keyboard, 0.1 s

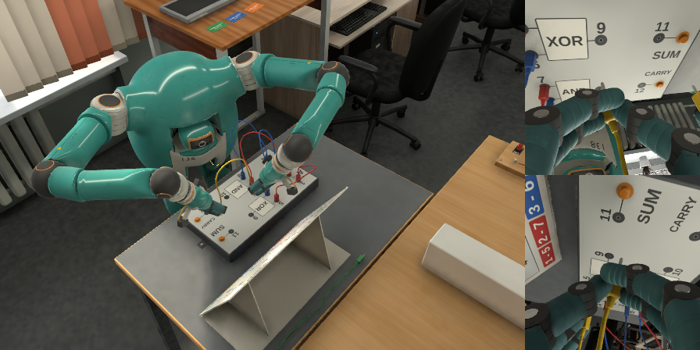R -172 949 811, 40 85 35, -84 19 51, 0, tips 0 -9 145, 12 -1 143, -12 12 146. L -67 944 876, -50 84 21, -65 -20 -74, 0, tips 0 8 145, 12 1 143, -12 -12 147. Base. Camera 1109, -4 71 70, 100 5 0

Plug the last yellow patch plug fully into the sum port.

R> d3 f16 w2 i1 l1 L> a3 f16 w1 j1
